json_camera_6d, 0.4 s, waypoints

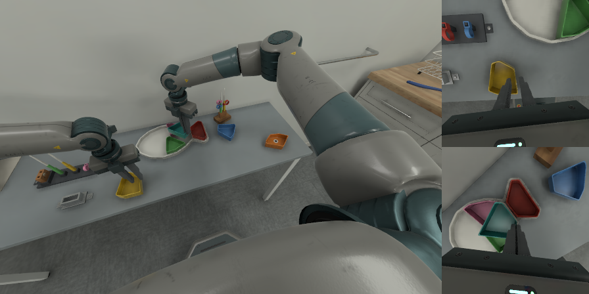R -163 -78 710, 0 61 79, 88 37 -28, 2. L -340 123 591, 0 61 80, 92 -32 24, 22. Base. Camera 605, 0 -61 -79
{"right": {"position": [-0.163, -0.078, 0.710], "rotation": [0.467, -0.702, 0.537, 0.884, 0.371, -0.284], "gripper": 0.002}, "left": {"position": [-0.340, 0.123, 0.591], "rotation": [-0.403, -0.728, 0.555, 0.915, -0.321, 0.244], "gripper": 0.022}, "base": [0.000, 0.000, 0.000]}

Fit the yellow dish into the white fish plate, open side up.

{"right": {"position": [-0.164, -0.072, 0.716], "rotation": [0.472, -0.699, 0.537, 0.881, 0.379, -0.282], "gripper": 0.000}, "left": {"position": [-0.339, 0.124, 0.590], "rotation": [-0.403, -0.728, 0.555, 0.915, -0.320, 0.245], "gripper": 0.022}, "base": [0.000, 0.000, 0.000]}
